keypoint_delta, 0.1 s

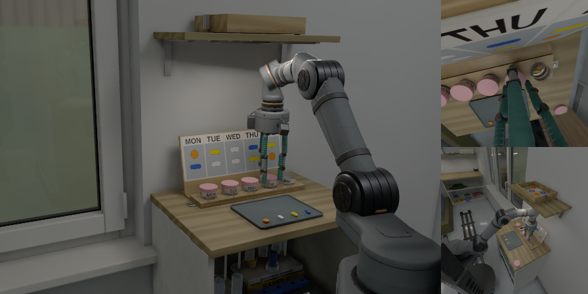R 154 403 1240, 0 100 0, 52 0 86, 49. Base. Camera 1253, 1 25 97, 100 -2 0

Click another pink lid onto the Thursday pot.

R500502500495500492506500510 B500500500
